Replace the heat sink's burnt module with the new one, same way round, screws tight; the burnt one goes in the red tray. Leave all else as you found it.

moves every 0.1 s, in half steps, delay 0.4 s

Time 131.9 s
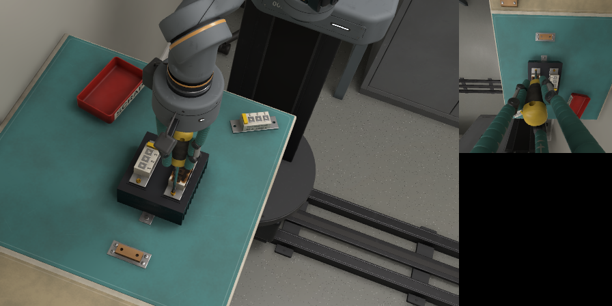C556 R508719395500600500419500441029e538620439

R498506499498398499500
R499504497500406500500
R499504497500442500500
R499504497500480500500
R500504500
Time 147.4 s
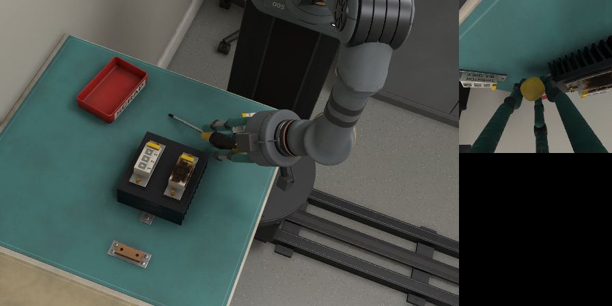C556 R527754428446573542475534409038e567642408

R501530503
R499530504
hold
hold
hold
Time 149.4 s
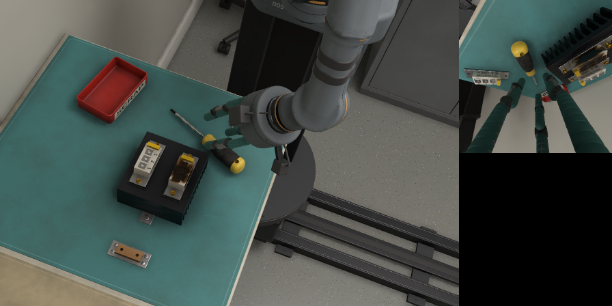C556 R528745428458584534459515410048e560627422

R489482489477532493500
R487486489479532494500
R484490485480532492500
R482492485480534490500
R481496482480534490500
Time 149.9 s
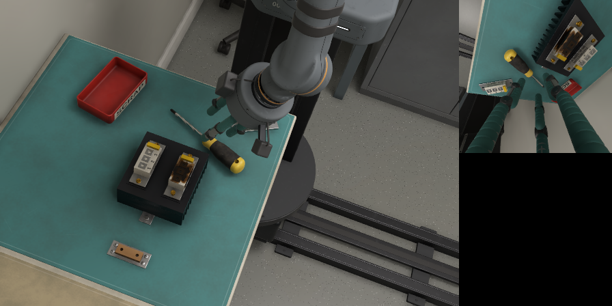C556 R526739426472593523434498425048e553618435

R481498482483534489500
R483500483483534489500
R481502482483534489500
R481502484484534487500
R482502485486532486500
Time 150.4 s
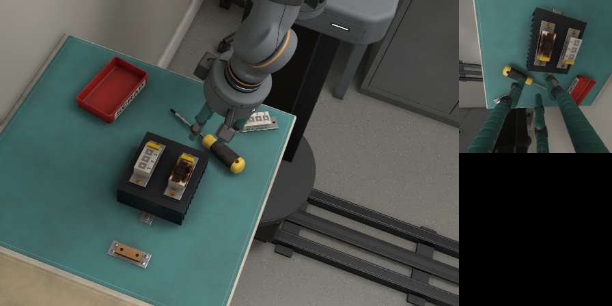C556 R521737421486598512413494451048e544615443

R484510485489524489500
R487518489494512493500
R493514495
hold
R500498500499500502500
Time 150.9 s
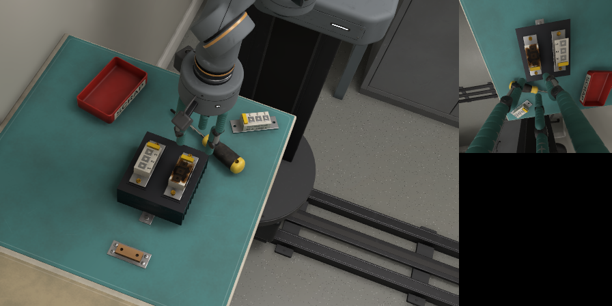C556 R516738417499600501402499479048e535616445

hold
hold
R500510500500500500473
R499520502
R499528502
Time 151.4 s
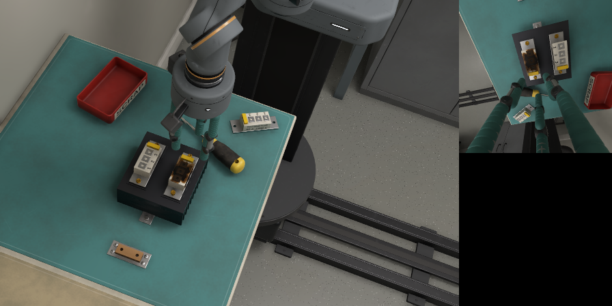C556 R515739416500600500402500481048e533617444

R501532503
R502528501
R500520500500500500500
R500510500
hold
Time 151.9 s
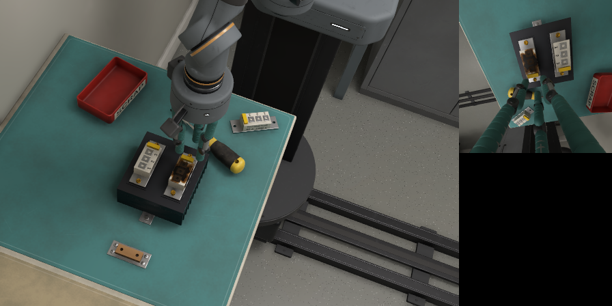C556 R515745417500600500402500481023e531620440

hold
R500502500
R500504500
hold
hold
R500502500500500500490
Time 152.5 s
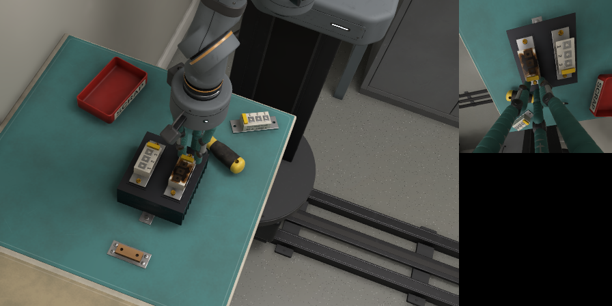C556 R515748417500600500402500481021e530621438

R500502500500500500490
R500502500500500500490
R500500500500500500492
R500500500
hold
R500500500500500500495
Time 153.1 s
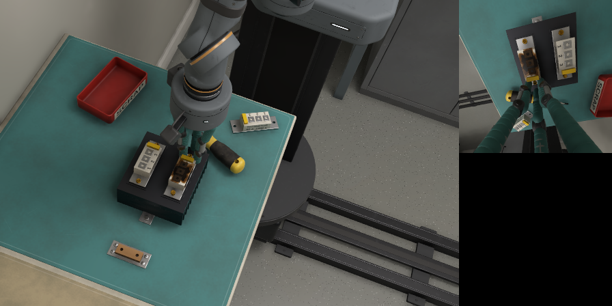C556 R515748417500600500402500481013e529622438

hold
R500500500500500500504
hold
R500490500
R500470500
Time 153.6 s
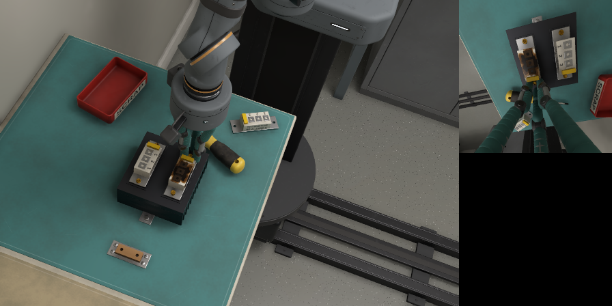C556 R515748417500600500402500481011e529622438

R499454497
R497442492500496500500
R488448476501492498500
R478464453503488499500
R466484429502484501500
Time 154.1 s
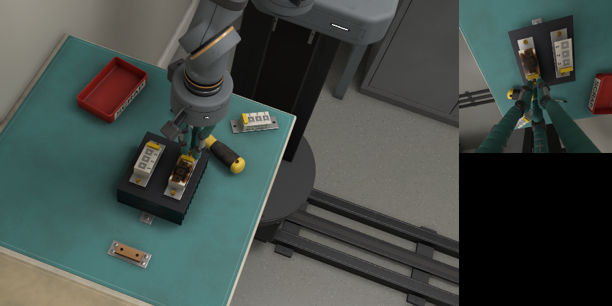C556 R515742416500600500402499481011e532618442

R458496410500480500500
R454500403498478499500
R453502400497476501500
R454504403497476501500
R455506405497478501500
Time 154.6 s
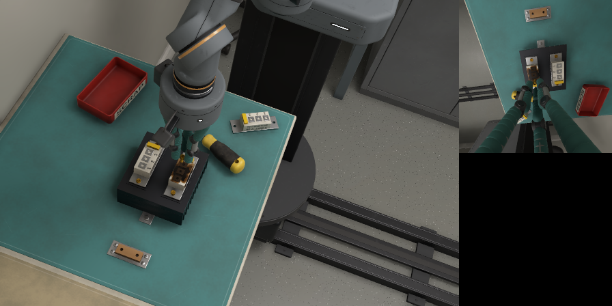C556 R508734401500600501405501468012e531621438

R462518416496482500500
R469536436496484500500
R480552458497484501500
R490562477497488501500
R495562490497492501500
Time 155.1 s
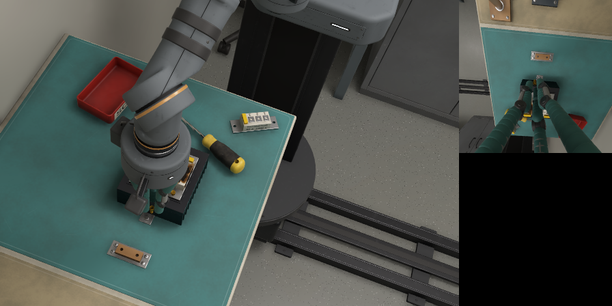C556 R497736376501600501414501450012e522638423

R497550497
R497532501
hold
R502502501
hold
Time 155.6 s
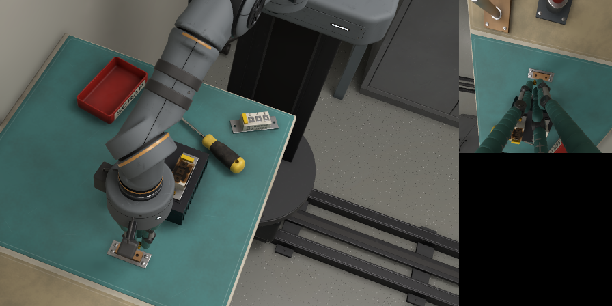C556 R494750370500600501419500441012e519651416

R500500500
R497506501
R497516501
R497520501
R499516502
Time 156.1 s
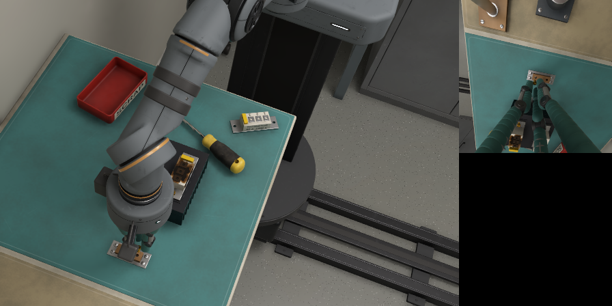C556 R494752370500600500419500441012e519651416

R500514500
R500512500
R500508500
hold
hold
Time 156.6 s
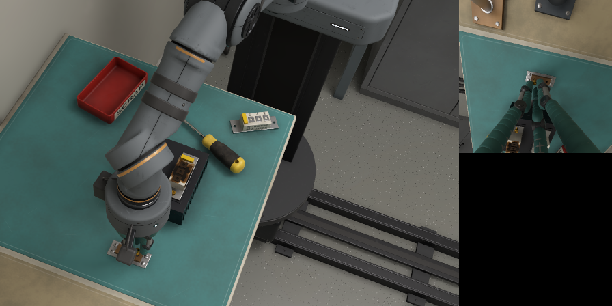C556 R493756370500600500419500441012e518654415

hold
R501504498
R501508498
hold
R500502500
hold
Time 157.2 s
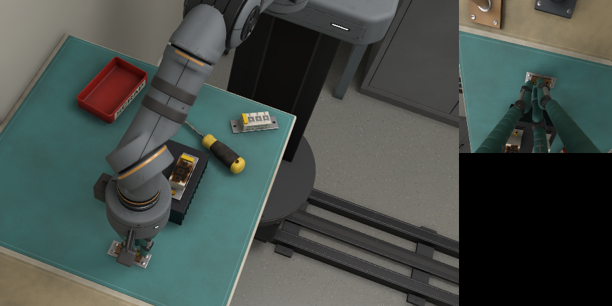C556 R493758370500600500419500441012e518654415

hold
R500500500500500500510
hold
hold
hold
R500486500500498500500
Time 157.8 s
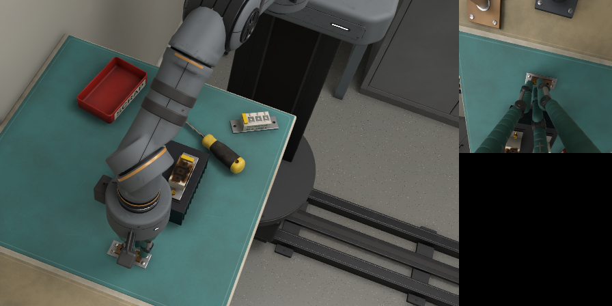C556 R493759370500600500419500441013e518655415

R500460500500492500500
R499448502500472500500
R501452503500442500500
R500460504500422500500
R504462506501416498500
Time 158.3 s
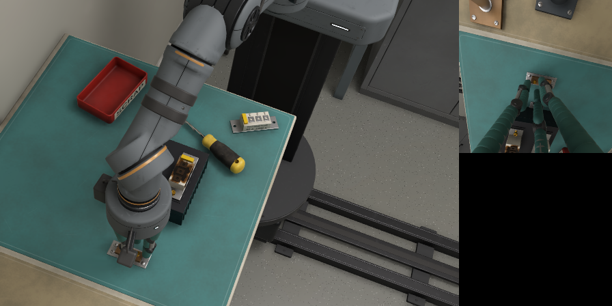C556 R493755370500600500421500439022e518652416

R508466512501416498500
R511468517501416498500
R515472523501416498500
R517478528501416498500
R518486531500416500500
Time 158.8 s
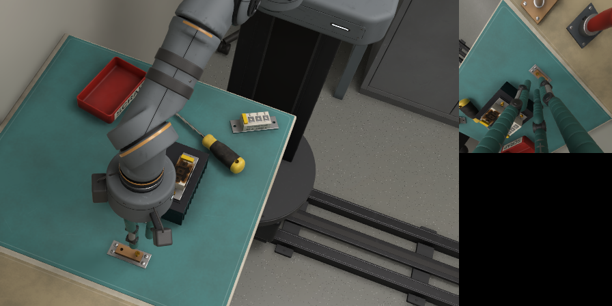C556 R494743372500600500478500403022e519644420

R519492533500416500500
R519496533501416498500e500478528
R519498533501416498500e498482527
R518500535501416498500
R521502534503416499500
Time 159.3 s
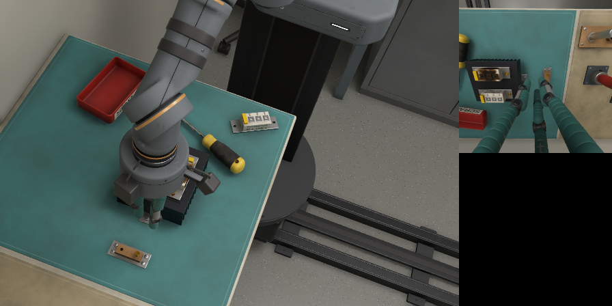C556 R499738379499600499555500416022e521635426

R522502532503416499500
R521504534501416498500
R516512530501430498500
R509526516500456500500
R504528506500480500500
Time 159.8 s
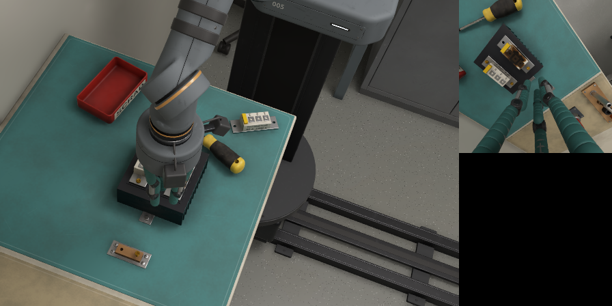C556 R505738389500600500598500482022e522630433

R502514501501494498500
hold
R499500502
hold
hold
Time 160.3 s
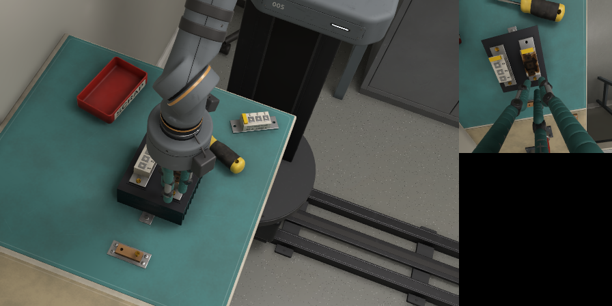C556 R507743393500600500598500519022e522630434

R501514498
R501526498
R501528498
R501520498
R502510501
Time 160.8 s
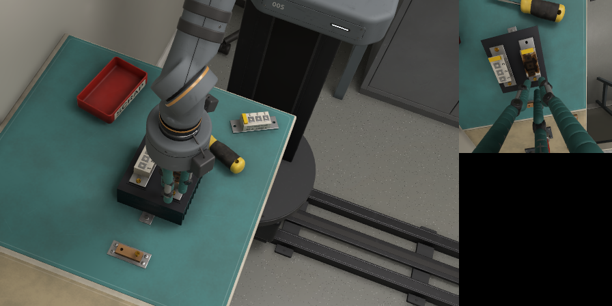C556 R507744393500600500598500519022e521630434

hold
R500502500
hold
R500502500500500500487
hold
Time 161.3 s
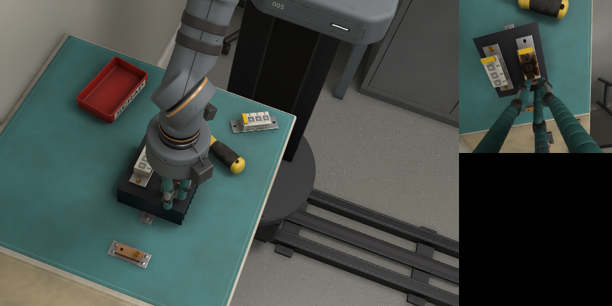C556 R507748393500600500598500519022e521633432

hold
hold
hold
hold
R500498500500500500496
R501484498
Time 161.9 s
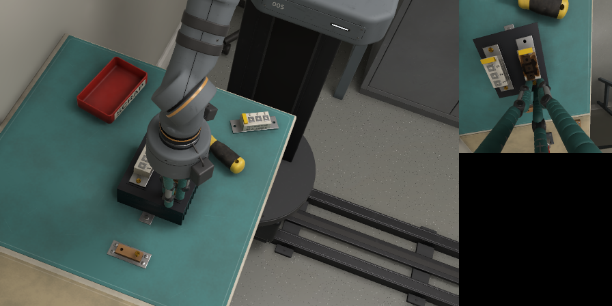C556 R507748393500600500598500519012e521633432

R499466497
R498450499500498500500
R495444496500494500500
R482454480500488500500
R468470462502482501500
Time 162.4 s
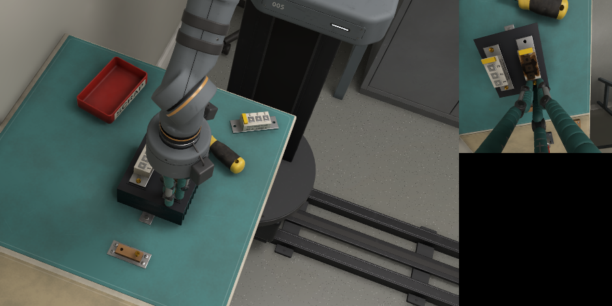C556 R507746392500600500598500519012e521631433

R452486442502476501500
R442498430500472500500
R440508429498472499500
R443516437497474501500
R457532451497476501500
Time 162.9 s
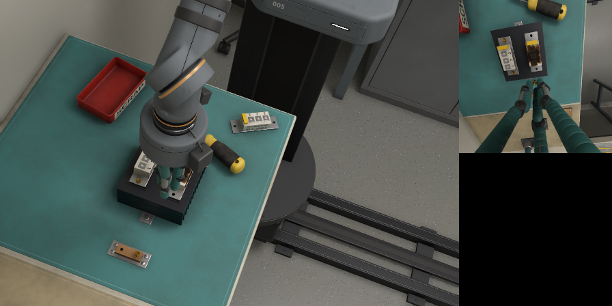C556 R502734387500600500595500530012e520632432

R473548466497478501500
R485558479497484501500
R493558491497488501500
R497548497
R499536497499498502500
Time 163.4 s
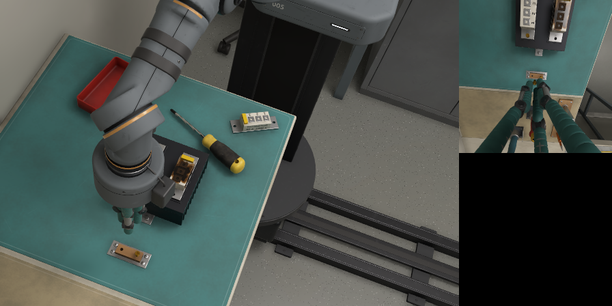C556 R488739371501600501585499552012e512651420

R501520498
hold
hold
hold
R499510502
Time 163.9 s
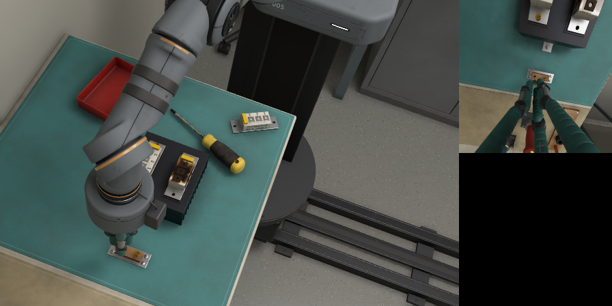C556 R487752369500600500581500559012e511658418

R499520502
R497520501
R497514501
R500512500
R500512500
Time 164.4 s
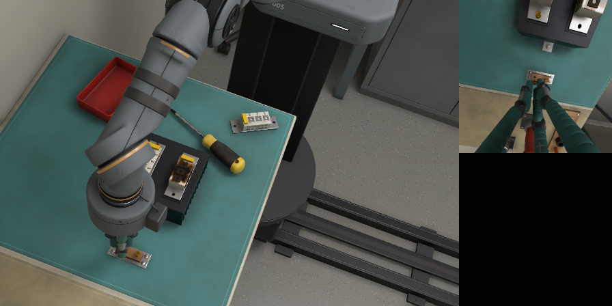C556 R487754369500600500581500559012e511659418

hold
hold
hold
R502504501
R502508501
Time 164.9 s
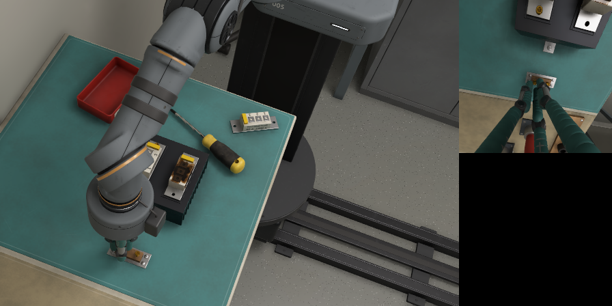C556 R487757369500600500581500559012e511661417

hold
R500502500
hold
hold
R500500500500500500540
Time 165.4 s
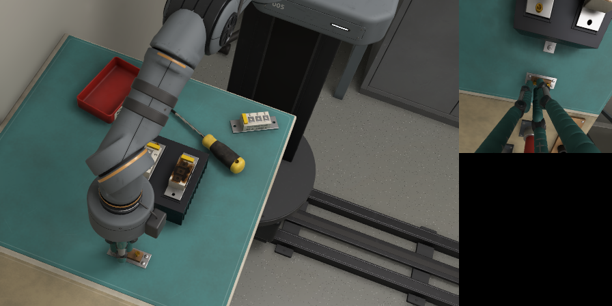C556 R487758369500600500581500559012e511661417

R500500500500500500540
R500500500500500500540
R500500500500500500540
R500500500500500500540
R500500500500500500533
hold
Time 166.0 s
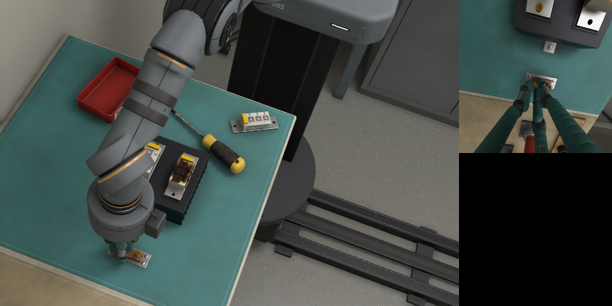C556 R487758369500600500581500559023e511661417

hold
hold
hold
hold
R500498500
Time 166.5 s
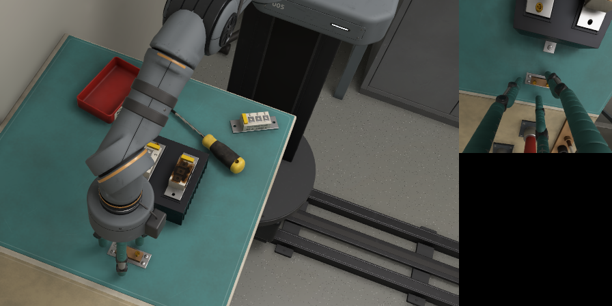C556 R487758369500600500581500559065e511661417

R500482500
R500454500
R501428503500498500500
R504412506
R511416515500496500500
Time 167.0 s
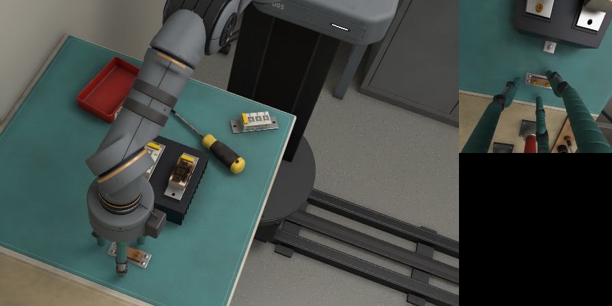C556 R487757369500600500581500559065e511660417

R521434528
R536456546503496499500
R550476565503496499500
R560490577501496498500
R564496583501496498500e525438563
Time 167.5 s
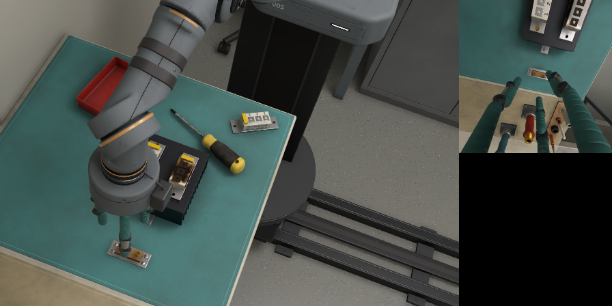C556 R489736372499600499580501561065e514645423

R562498582503496499500
R554500575503496499500
R547502561503496499500
R539502549
R524500533503498499500
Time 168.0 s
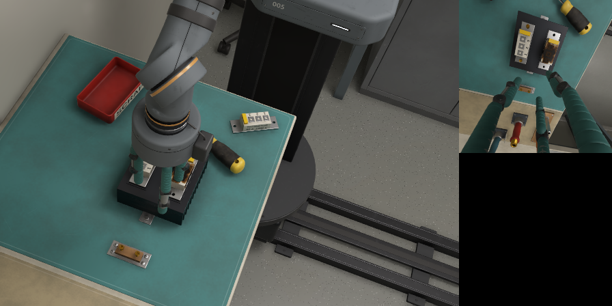C556 R505733393499600499577501564065e521627439

R509500514
hold
hold
hold
hold
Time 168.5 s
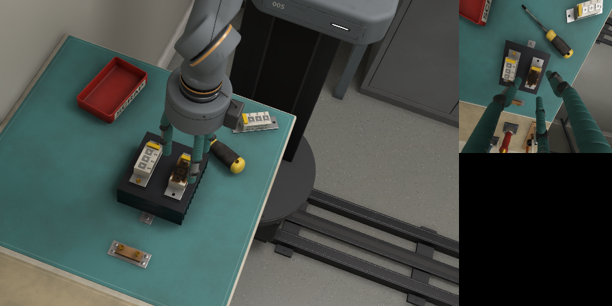C556 R513733404499600499575501566065e525621447

R502524501
R502546501
R500556500
R498552499
R500542500
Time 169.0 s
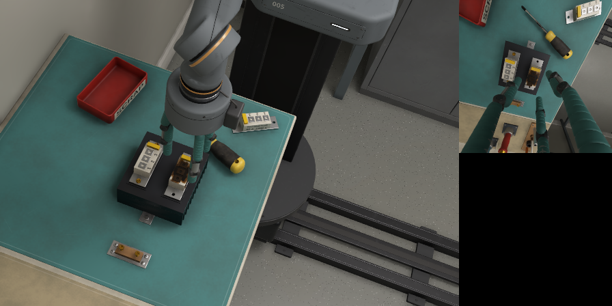C556 R513735404500600500575500566065e525622445

R500532500
R500518500
hold
hold
hold
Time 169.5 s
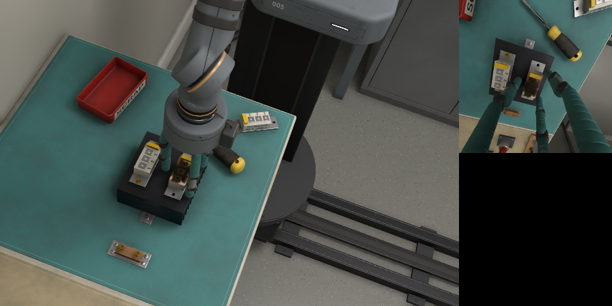C556 R513748404500600500575500566065e523628438

hold
R500500500500500500474
hold
hold
hold
hold
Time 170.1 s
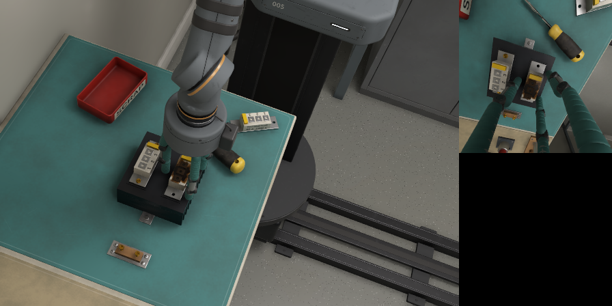C556 R513749404500600500575500566064e523628438

hold
hold
hold
R500490500
R500470500
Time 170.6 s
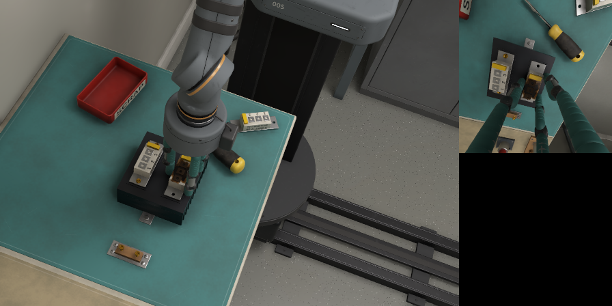C556 R513749404500600500575500566047e523628438

R499456504
R494450510
R480460529500502500500
R462478554501504498500
R447490574501506498500
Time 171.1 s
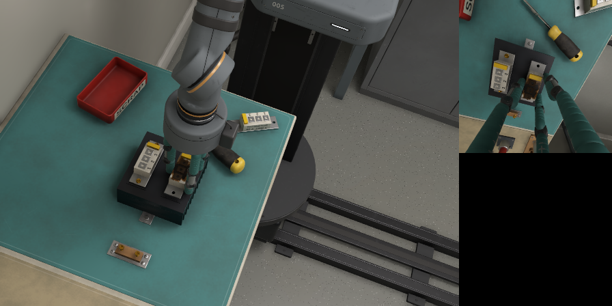C556 R513744404500600500575500566047e524625441

R441496584500506500500
R440500588500506500500
R440500588502506501500
R440500588502506501500
R440498588502506501500
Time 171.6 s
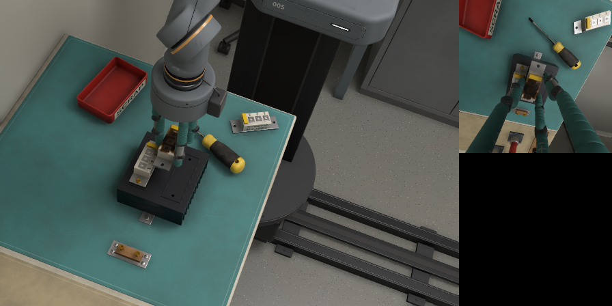C556 R504737417500600499578500563047e518619455

R440500588502506501500
R439502586500506500500
R447512576500504500500
R459526561502504501500
R474538539502504501500
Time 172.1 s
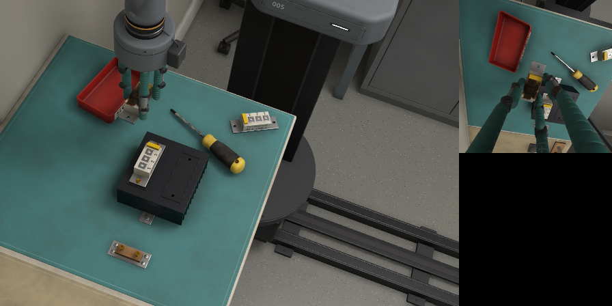C556 R487737442500600500581500559047e508617472

R486544520
R494536509502502501500
hold
R500502500
hold
